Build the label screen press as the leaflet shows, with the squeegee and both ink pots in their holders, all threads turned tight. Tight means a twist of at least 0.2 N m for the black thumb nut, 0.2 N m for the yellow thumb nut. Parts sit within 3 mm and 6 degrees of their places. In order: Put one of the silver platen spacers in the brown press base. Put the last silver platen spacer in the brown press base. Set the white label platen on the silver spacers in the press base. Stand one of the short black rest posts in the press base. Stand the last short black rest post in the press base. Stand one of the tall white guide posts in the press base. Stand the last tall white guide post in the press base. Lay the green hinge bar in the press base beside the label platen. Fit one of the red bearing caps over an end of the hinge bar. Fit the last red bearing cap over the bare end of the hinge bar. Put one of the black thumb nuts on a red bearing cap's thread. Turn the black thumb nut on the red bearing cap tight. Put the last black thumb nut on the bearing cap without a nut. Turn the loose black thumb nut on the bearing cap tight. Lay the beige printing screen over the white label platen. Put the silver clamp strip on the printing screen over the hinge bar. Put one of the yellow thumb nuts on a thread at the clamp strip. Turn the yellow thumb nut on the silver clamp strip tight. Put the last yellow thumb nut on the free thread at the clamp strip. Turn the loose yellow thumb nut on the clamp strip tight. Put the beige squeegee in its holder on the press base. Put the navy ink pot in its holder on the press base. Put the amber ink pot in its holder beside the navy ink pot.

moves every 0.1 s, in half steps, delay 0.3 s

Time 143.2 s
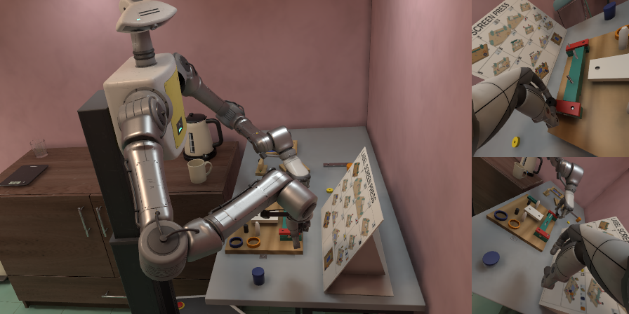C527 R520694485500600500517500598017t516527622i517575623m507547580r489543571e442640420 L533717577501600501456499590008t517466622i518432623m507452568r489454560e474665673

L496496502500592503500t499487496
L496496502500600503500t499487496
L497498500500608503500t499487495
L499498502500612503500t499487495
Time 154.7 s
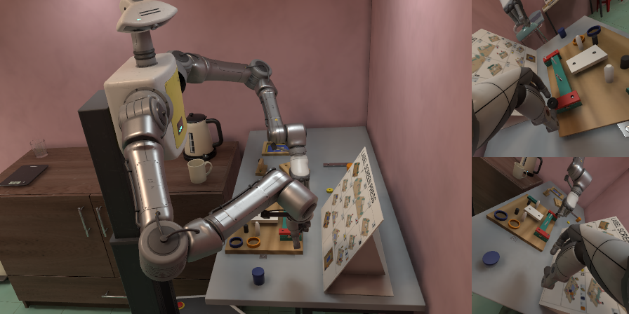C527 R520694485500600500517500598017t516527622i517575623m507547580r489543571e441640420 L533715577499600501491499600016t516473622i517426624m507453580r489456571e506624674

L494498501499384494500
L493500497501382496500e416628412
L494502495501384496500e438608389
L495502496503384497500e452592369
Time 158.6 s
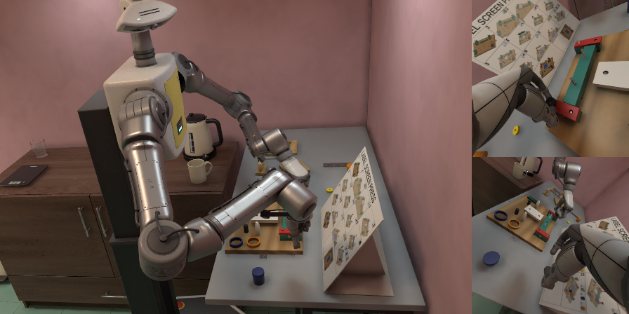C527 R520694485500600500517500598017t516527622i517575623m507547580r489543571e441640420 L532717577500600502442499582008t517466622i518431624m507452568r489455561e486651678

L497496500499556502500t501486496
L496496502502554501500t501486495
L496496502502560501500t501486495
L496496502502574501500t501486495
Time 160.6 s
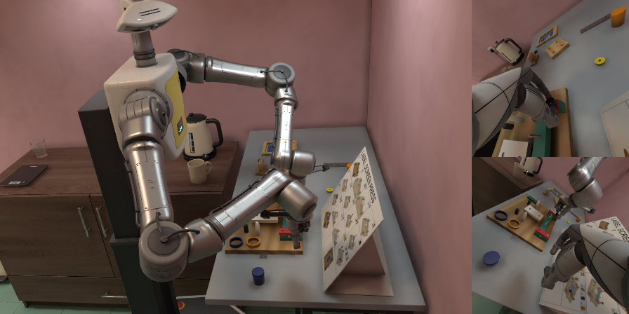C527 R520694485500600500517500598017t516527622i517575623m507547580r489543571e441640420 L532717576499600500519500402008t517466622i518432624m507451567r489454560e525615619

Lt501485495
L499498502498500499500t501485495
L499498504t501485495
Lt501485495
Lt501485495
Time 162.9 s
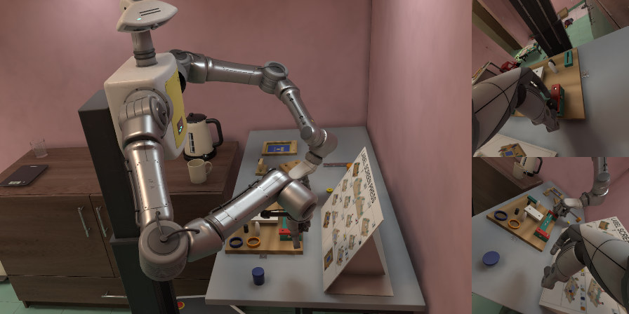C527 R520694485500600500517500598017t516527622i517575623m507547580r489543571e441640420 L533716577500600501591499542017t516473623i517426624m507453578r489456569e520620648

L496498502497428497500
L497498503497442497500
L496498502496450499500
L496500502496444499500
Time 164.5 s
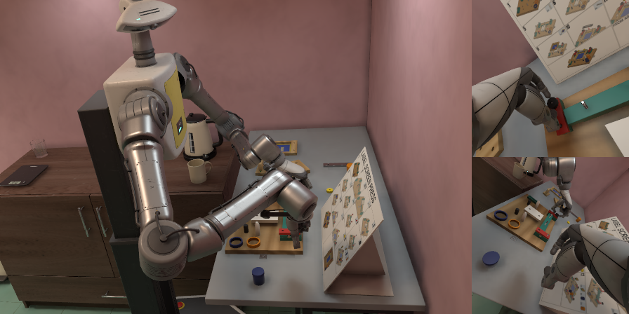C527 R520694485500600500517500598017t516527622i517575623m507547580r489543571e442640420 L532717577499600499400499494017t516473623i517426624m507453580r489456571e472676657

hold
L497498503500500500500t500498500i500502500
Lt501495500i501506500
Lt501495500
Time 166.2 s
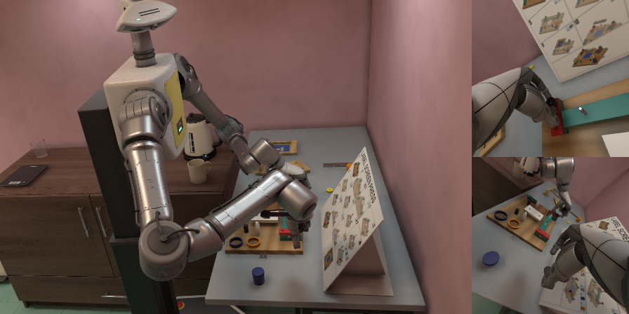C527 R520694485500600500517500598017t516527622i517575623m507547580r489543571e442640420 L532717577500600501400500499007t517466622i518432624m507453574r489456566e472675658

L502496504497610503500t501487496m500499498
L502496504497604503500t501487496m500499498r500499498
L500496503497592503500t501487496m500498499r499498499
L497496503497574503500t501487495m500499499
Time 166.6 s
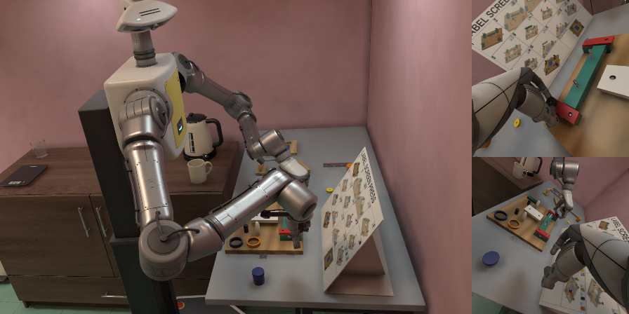C527 R520694485500600500517500598017t516527622i517575623m507547580r489543571e441640420 L533717577501600501432500574007t517465622i518431624m507453570r489455562e486652677

L496496502500558503500t501487495e604352409
L494498501502546501500t501487495e586376397
L493496502503540500500t501487496e548438428
L493496502503548500500t501487496
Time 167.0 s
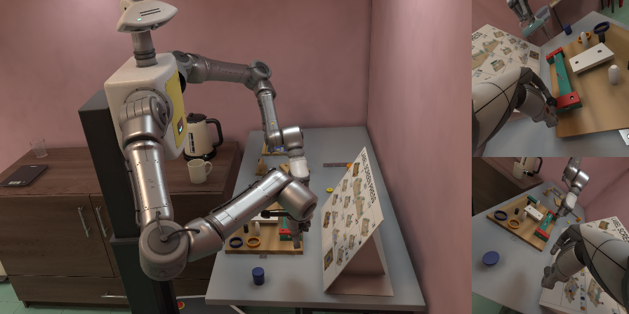C527 R520694485500600500517500598017t516527622i517575623m507547580r489543571e441640420 L533717577500600499495501600008t517465622i518431624m507451568r489453560e508621673

L493496502502562501500t501487496
L495496503500582503500t501486495e502560468
L496498502500602503500t501486495
L496498502502610501500t501487495e524536409
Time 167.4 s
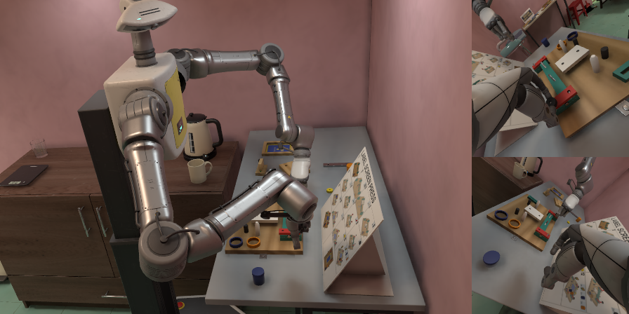C527 R520694484500600500517500598017t516527622i517575623m507547580r489543571e441640420 L533717577501600500529499596008t517466622i518431624m507451568r488453560e519607660

L496498502502610501500t501487495
L497498503502612501500t501487495e520508398
L496498505501612498500t501487496
L496498505501612498500t501486496e513496408
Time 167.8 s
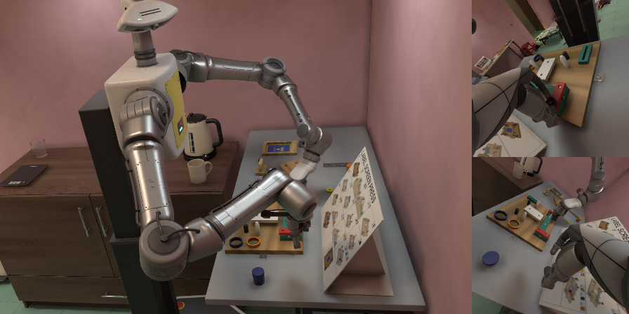C527 R520694485500600500517500598017t516527622i517575623m507547580r489543571e441640420 L533717576500600499584500553008t517465622i518431624m507451568r488453560e521617649

L497498503503610500500t501486495
L497498503503610497500t501485495e507488431
L497498503500610497500t501486495
L499498504501608498500t501486495e505476455
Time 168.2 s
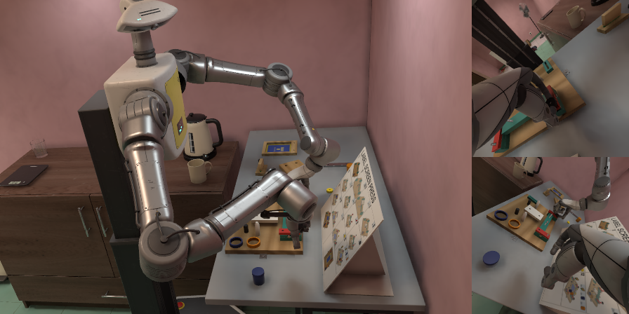C527 R520694485500600500517500598017t516527622i517575623m507547580r489543571e441640420 L532717576499600499596500472008t517466622i518432624m507451568r488453560e524618630

L499498504501604498500t501486495
L499498504501568498500t501486495
L500498503500524500500t501486495
L500498503t501485495
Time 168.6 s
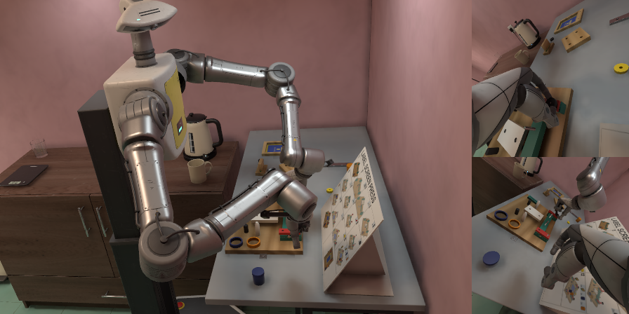C527 R520694485500600500517500598017t516527622i517575623m507547580r489543571e441640420 L532717576500600500544500410008t517466622i518432624m507451568r488453560e525614619

Lt501485495
Lt501488496i502512495
L500496503498494499500t500496499i500505498
L500494503498484499500t500501500i500499500
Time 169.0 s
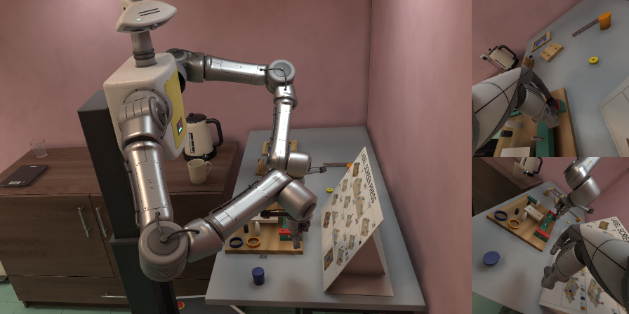C527 R520694485500600500517500598017t516527622i517575623m507547580r489543571e442640420 L532717576499600500513500401008t517466622i518432624m507451568r488453560e526612616

L500492503500446500500
L499490502500406500500
L499494502498388499500t500500499i500499500e496520530
L499498502497384500500t500502500i500497500
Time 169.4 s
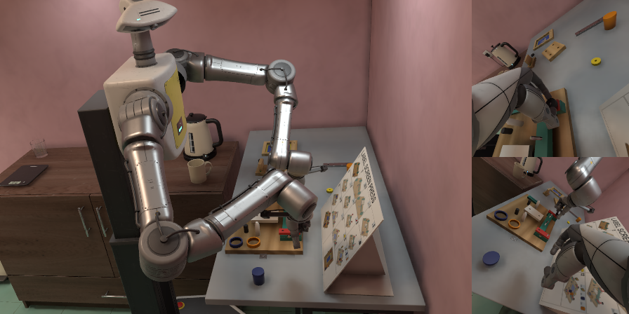C527 R520694485500600500517500598017t516527622i517575623m507547580r489543571e441640420 L532717576500600500523500403011t517468623i518431624m507451568r488453560e526612617

L499498502497382500500t499505500i499495500m500501503r500501503e495520555
L497498503499382502500m500501507r500501505
L496498502499382502500m500502508r500501506e489510578
L496498502497382500500m500501507r500501506
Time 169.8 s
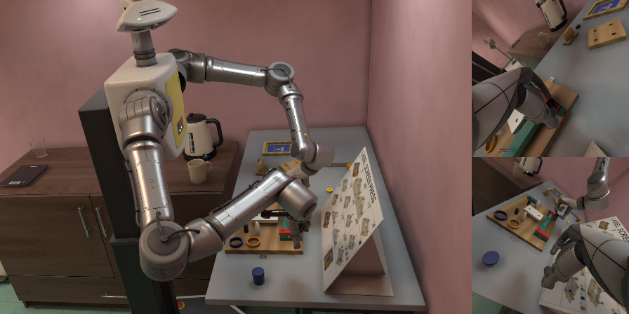C527 R520694485500600500517500598017t516527622i517575623m507547580r489543571e441640420 L533716576501600500586500449013t516469622i518428624m507452568r488453560e525616624

L497496500497382500500i500501500m499500505r501501505e478494601
L496496502497384500500m499499504r501502504
L496496502497388500500e474476590
L496496502496392499500m500500501
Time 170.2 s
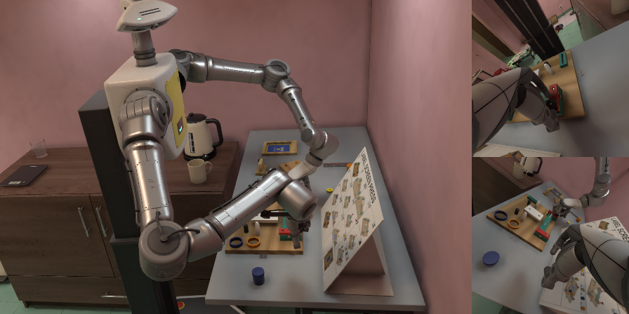C527 R520694485500600500517500598017t516527622i517575623m507547580r489543571e441640420 L533716577501600501594499533017t516473622i517425624m507454577r489455568e523617641

L497496500496408499500r500500501e494454536
L499498502496428499500
L502496501496446499500e501468508
L500496500495456503500
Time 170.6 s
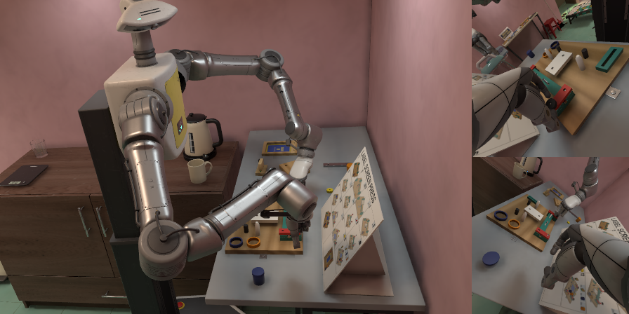C527 R520694485500600500517500598017t516527622i517575623m507547580r489543571e441640420 L532716577501600502542498591017t516473622i517426624m506453580r489456571e519611659

L496498502495448503500i500500499
L498498509497434500500
L501498511497416497500
L497498503497402497500
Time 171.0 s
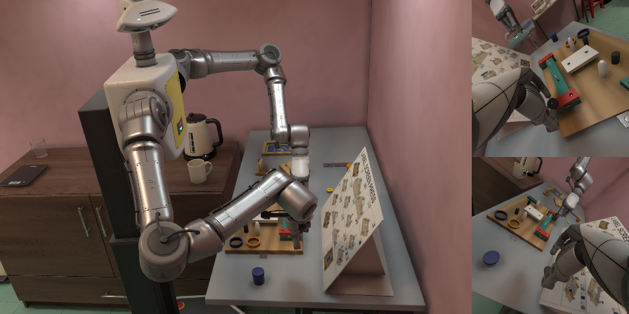C527 R520694484500600500517500598017t516527622i517575623m507547580r489543571e441640420 L533716577499600501505499600017t516473622i517426624m506453580r489456571e517606663

L496498502498392496500
L496498499500386497500e404644466
L494502498498382499500
L496504499500382497500e439616407
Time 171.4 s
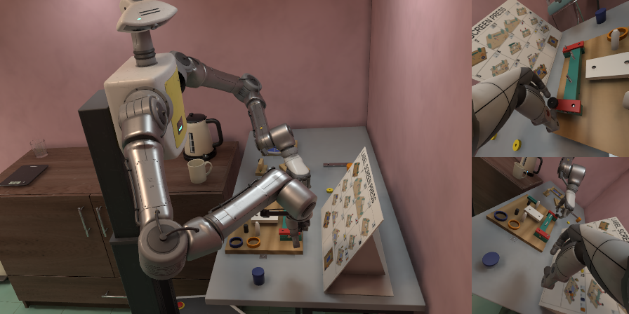C527 R520694485500600500517500598017t516527622i517575623m507547580r489543571e441640420 L532715578499600501445499584017t516473622i517426623m506453580r489456572e495639679

L497506500500384497500
L498508499501384498500e463584370
L497508500501416498500e479552398
L497504500501464498500
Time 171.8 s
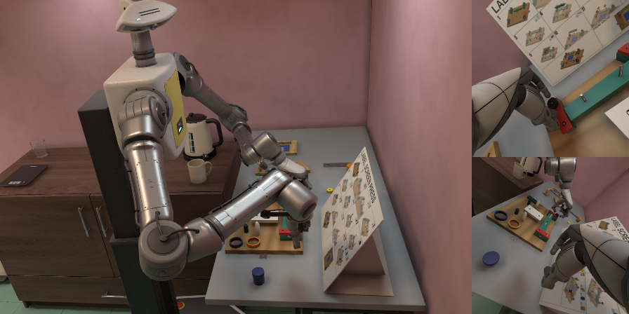C527 R520694485500600500517500598017t516527622i517575623m507547580r489543571e441640420 L532716577499600500401499513017t516473622i517426623m506453580r489456572e477667667

L497502503
hold
hold
hold
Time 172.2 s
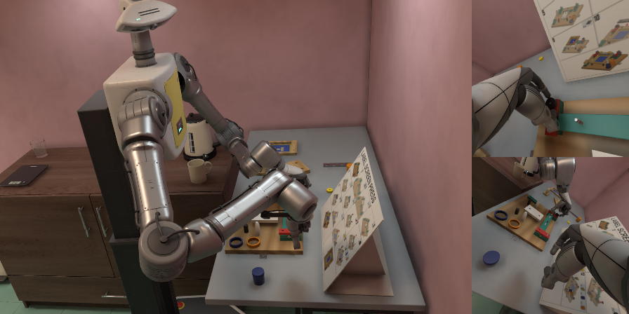C527 R520694485500600500517500598017t516527622i517575623m507547580r489543571e442640420 L532717577500600500406500466017t516473622i517426623m506453580r489456572e471679648

hold
L498500499
hold
hold
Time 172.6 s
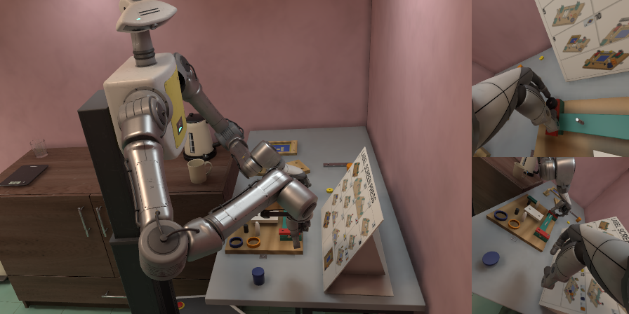C527 R520694485500600500517500598017t516527622i517575623m507547580r489543571e442640420 L532717577500600500406500466017t516473622i517426623m506453580r489456572e471679648

Lt500499500
Lt500496500i500504500
Lt501493500i501507500
Lt501495500i501509500
Lt501495500i500499500
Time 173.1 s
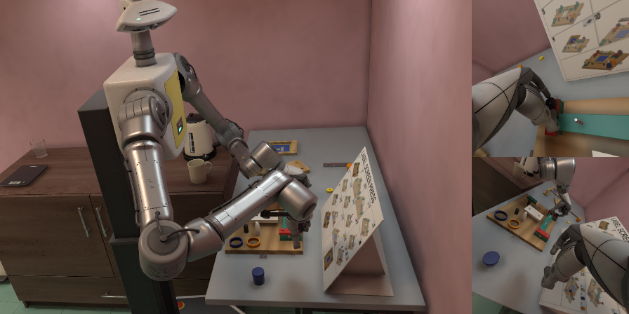C527 R520694485500600500517500598017t516527622i517575623m507547580r489543571e441640420 L532717577500600500406500466017t516473622i517426623m506453580r489456572e472679648

Lt500498499i500502499
Lt500493498i501507497m500500498r500500498
Lt501490496i502512495m500500496r500500497
Lt501490497i502511496r500500497
L497498503500516500500t501490497i502511496m500500497r500500497
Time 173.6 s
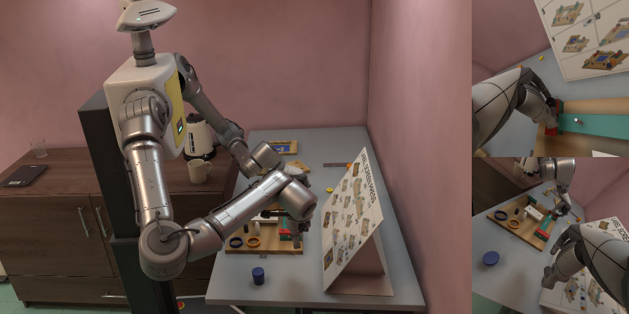C527 R520694485500600500517500598017t516527622i517575623m507547580r489543571e441640420 L532717577500600500406500466010t517467622i518429624m506453580r489456571e472679648

L496498502500538500500t501491497m500500497r500500497
L497498503500566500500t500491497m500500497r500500497e524456578
L498496506500594500500t501490497i502512495m500500497r500500497
L498496506499608502500t501489497i502513495m500500497r500499497e545408610
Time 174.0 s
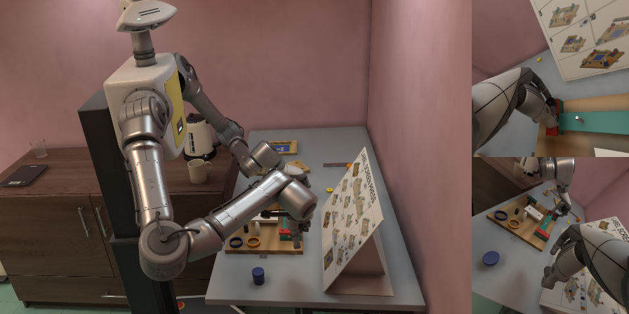C527 R520694485500600500517500598017t516527622i517575623m507547580r489543571e441640420 L532717577500600500403500474008t517466622i518430623m507453575r489456567e472678650

L501496506497612500500t501487496i503515494m500500497r500499497
L503496505497614500500t501487496m500500497r500499497
L503496505497612503500t501487496i502515494m500499498e592356545
L500496503497604503500t501487496m500499498r500499498
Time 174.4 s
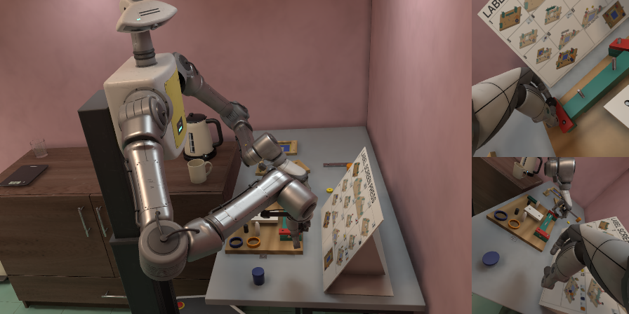C527 R520694485500600500517500598017t516527622i517575623m507547580r489543571e441640420 L532717577500600502410499543007t517465622i518430623m507453571r489456563e479665669

L497498500497594503500t501487496m500499499r499498499
L497498500497572503500t501487496
L499498502499534502500t501487496
Lt500489497i502513495
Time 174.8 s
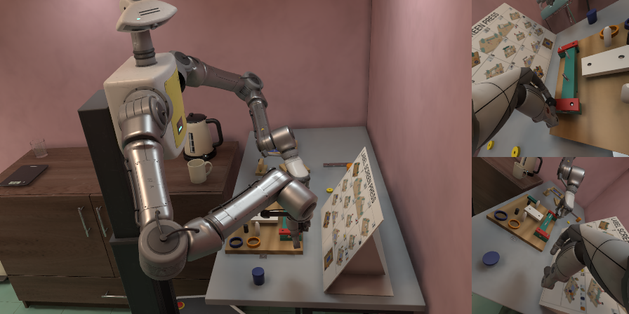C527 R520694485500600500517500598017t516527622i517575623m507547580r489543571e441640420 L532717577501600501469499595008t517465622i518431623m507452568r489454560e497637678

Lt501488496i503514494
Lt500489496i502513494
L499498502t500494498i501507497
L500496503500494500500t500499500i500501500
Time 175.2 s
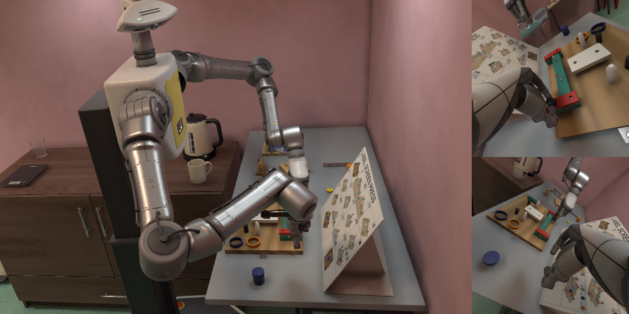C527 R520694485500600500517500598017t516527622i517575623m507547580r489543571e441640420 L532717577500600500492500600008t517466622i518431624m507452568r488453560e508620673

L499494504500474500500t500501500i500499500
L499490504500440500500
L498490506500414500500t500501500e402632532
L496494505500404497500i500499500e404634505
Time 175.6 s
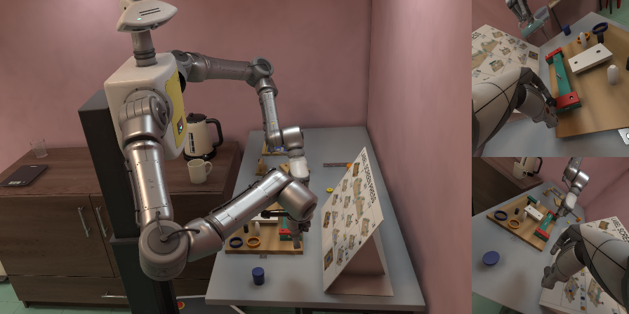C527 R520694485500600500517500598017t516527622i517575623m507547580r489543571e441640420 L533717577500600500488500599010t517467622i518430624m507452568r488453560e508621673

L496498502500400497500t499504500i499497500
L496500499500400497500i499496500
L494502498503400497500m500500501r500501501e444606426
L494502498503400497500t500502500i500500499m500501506r500502505
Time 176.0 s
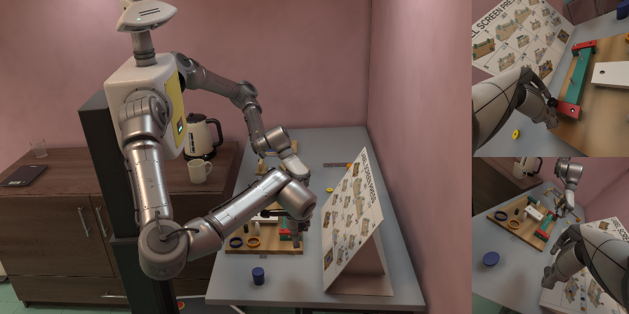C527 R520694485500600500517500598017t516527622i517575623m507547580r489543571e441640420 L532716577499600500432499573012t517468622i518428624m507452568r488453560e490645679

L497500497503402497500i500501500r501503507e466582396
L497502497501400498500i500501500m500500507r501502507
L497504497503400500500m500500506r500501506e477560376
L497506497503402500500m500500505
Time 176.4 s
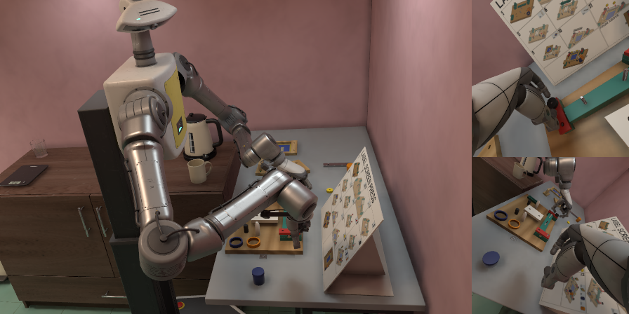C527 R520694485500600500517500598017t516527622i517575623m507547580r489543571e441640420 L532716577499600499400499508016t516472622i517425623m507453572r489455563e476668666

L498504499504420498500m500500503r500500502
L498502499504458498500
Lm500500501
hold
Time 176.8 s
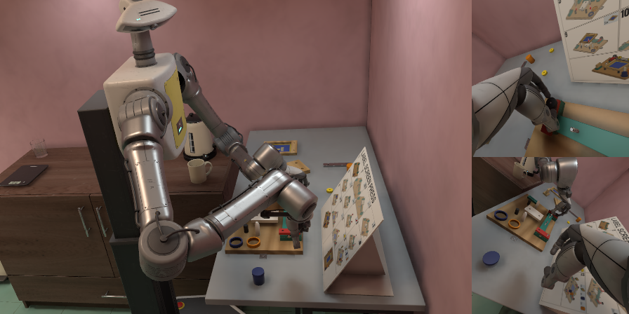C527 R520694485500600500517500598017t516527622i517575623m507547580r489543571e442640420 L532717577499600498420499439017t516472622i517426624m507453579r489456571e470682641

hold
L497498500t500497500i500503500
Lt501493500i501507500
Lt501495500i501505500
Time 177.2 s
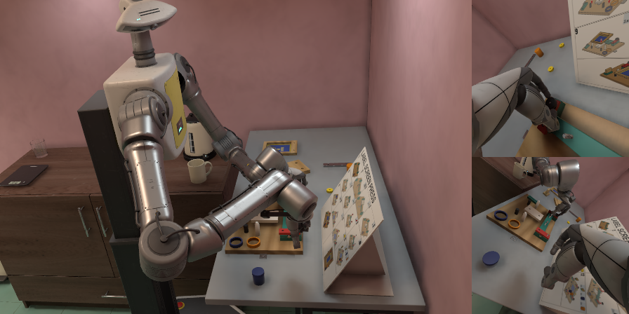C527 R520694485500600500517500598017t516527622i517575623m507547580r489543571e442640420 L532718577500600500428500431016t516472622i517426624m507453580r489456571e469684633

Lt501495500i500501500
Lt500499500i500502499
Lt500495498i501507497m500500499
Lt501490496i502512495m500500497r500500497
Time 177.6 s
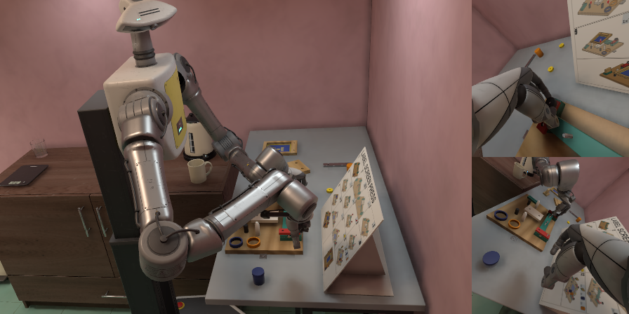C527 R520694485500600500517500598017t516527622i517575623m507547580r489543571e442640420 L532718576500600500427500431009t517467622i518429624m507453580r489456571e469684633

Lt501485495i503516493m500500496
L499498502500510500500t501486496r500500497
L496498502500530500500t501487496m500500497r500500497e511488540
L497498503500558500500t501487496i502514494m500500497r500500497
L497496503499586502500t501487496m500500497r500500497e523460608
L496496505497604500500t501487496m500500497r500499497
L499496504497610500500t501487495m500500497r500499497e535424628
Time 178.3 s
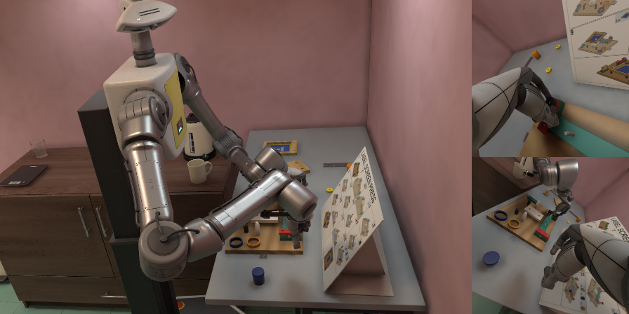C527 R520694485500600500517500598017t516527622i517575623m507547580r489543571e442640420 L532718577500600501421500439007t517465622i518431623m507453575r489456567e470683637

L499496504499612502500t501487495m500500497r500499497
L502496504499612502500t501487495m500499497r500499498e554394602
L503496505497612500500t501487496
L503496505496612502500t501487496m500499498r500498499
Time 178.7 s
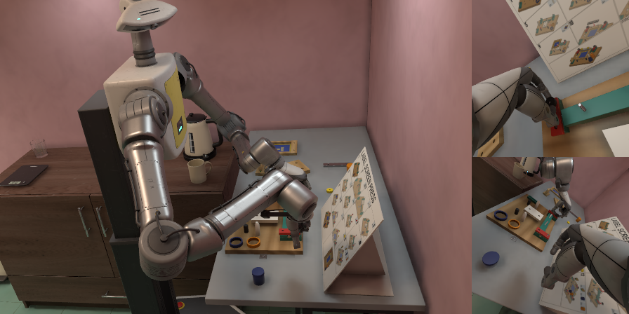C527 R520694485500600500517500598017t516527622i517575623m507547580r489543571e441640420 L532718577500600501400500507007t517465622i518431623m507453571r489455563e476671662

L500496503497608503500t501487496m500499499e603350519
L498498499497598503500t501487495
L497500497497580503500t501487495
L497498500499544502500t501487495
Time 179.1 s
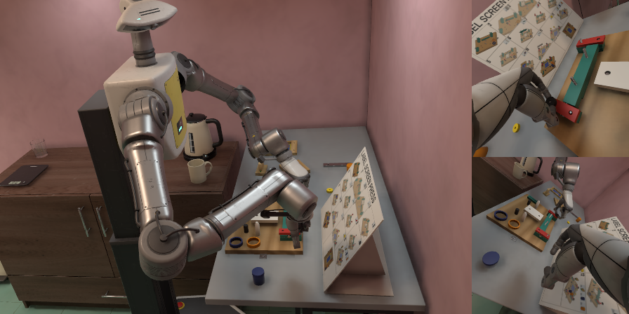C527 R520694485500600500517500598017t516527622i517575623m507547580r489543571e441640420 L532718577500600501439499579007t517465622i518430623m507452568r489454561e489647678

Lt501487496
Lt501487496
Lt501487496
L496498502t501491497i502510496
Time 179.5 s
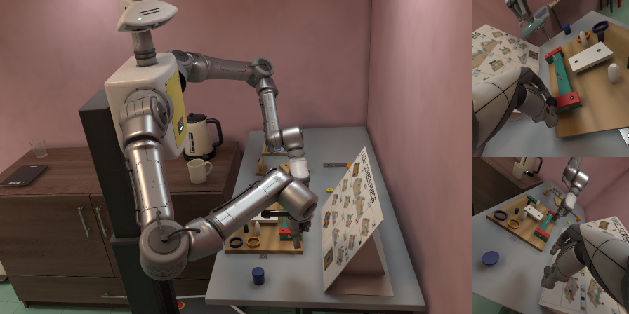C527 R520694485500600500517500598017t516527622i517575623m507547580r489543571e441640420 L533718577500600500491500600008t517465621i518431623m507451568r489453560e509620673

L497496503500494500500t500497499i500503499
L499494504500482500500t500501500i500499500
L497490503500454500500
L498488506500424500500t500501500
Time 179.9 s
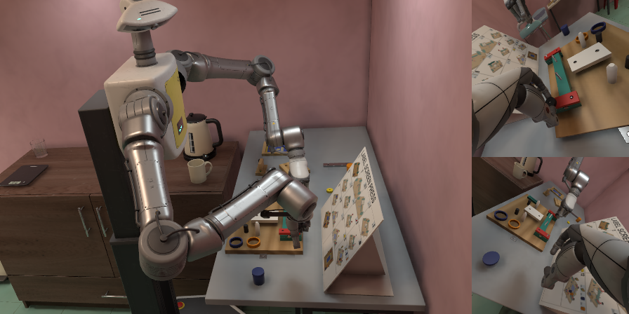C527 R520694485500600500517500598017t516527622i517575623m507547580r489543571e441640420 L533718577500600500492500600008t517465622i518431623m507451568r489453560e510619672

L498492506500408497500i500499500e401636518
L497498503500402497500t500503499i500498499e410630487
L497500500500400497500i499497499
L497500497503398497500t500503500
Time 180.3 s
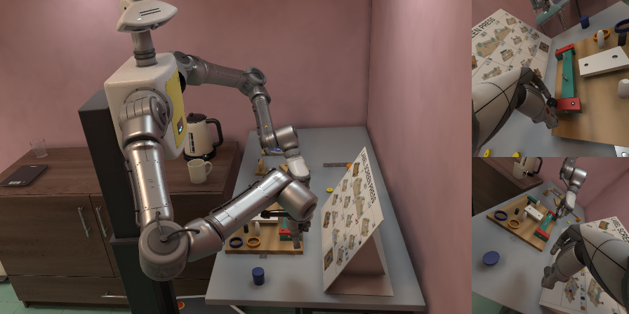C527 R520694485500600500517500598017t516527622i517575623m507547580r489543571e441640420 L532716577498600500461499592011t517467622i518428624m507451568r489453560e497635679

L497500497503400497500t500503501i500500501m500501505r500502505e454598417
L496500499503400497500m500502508r500503507
L496502499503400497500m500502508r500503507e470576391
L496502499501400498500m500500506r500501505
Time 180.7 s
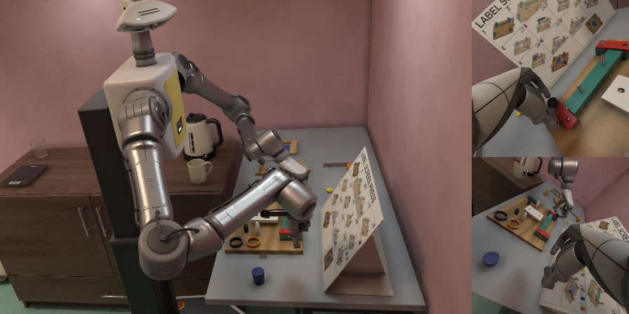C527 R520694485500600500517500598017t516527622i517575623m507547580r489543571e441640420 L532716577498600500409499541015t516470621i517426623m507451568r489453560e480662672

L498504499503402500500m500500505r500500504
L500506500503408500500i500499500e484536379
L498504499504442498500m500500502
L497500500504478498500
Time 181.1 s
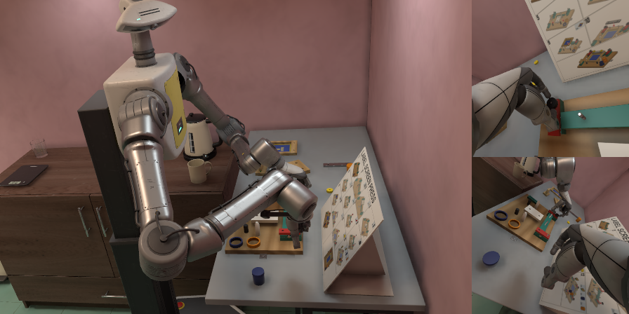C527 R520694485500600500517500598017t516527622i517575623m507547580r489543571e442640420 L532717577499600498405499469016t516472622i518427624m507453577r489456568e472678650

hold
hold
hold
hold
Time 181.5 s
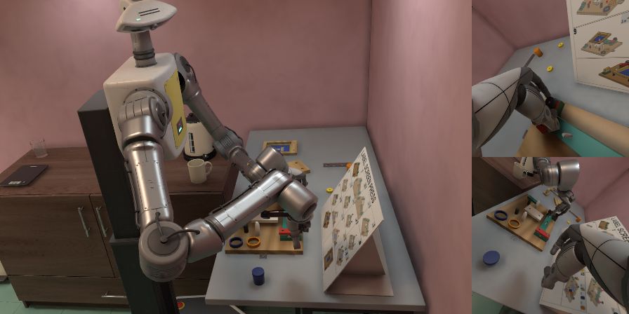C527 R520694485500600500517500598017t516527622i517575623m507547580r489543571e442640420 L532718576500600500427500431016t516472622i518426624m507453580r489456571e469683634

Lt500497500i500504500
L499498502t501495500i501507500
Li501505500
Lt501495500i500501499
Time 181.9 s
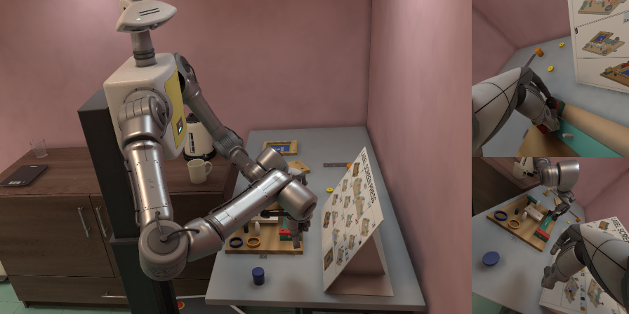C527 R520694485500600500517500598017t516527622i517575623m507547580r489543571e442640420 L532718577500600500428500431016t516472622i518426624m507453580r489456571e470683634

Lt500498500
Lt500495499i501507498m500500499
Lt501491497i502513496m500500497r500500497
Lt501486495i503517493m500500496
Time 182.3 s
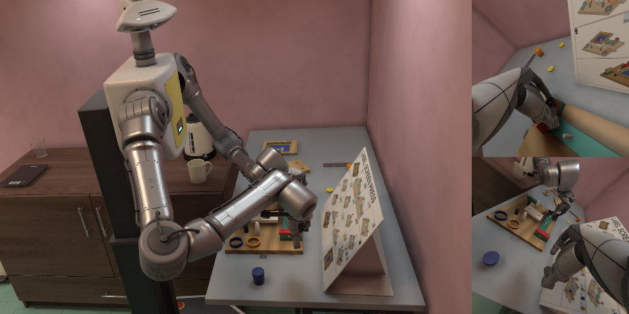C527 R520694485500600500517500598017t516527622i517575623m507547580r489543571e442640420 L532718576500600500428500431010t517467622i518429624m507453580r489456571e470683634

L499498502500512500500t501487495r500500497
L497498500500534500500t501486495i503515493m500500497r500500497
L499498502498558499500t501486496m500500497r500500497e516478572
L499496502497580500500t501486496m500500497r500500497
L499496502499594502500t501486496i502515494m500500497r500499497e528448612
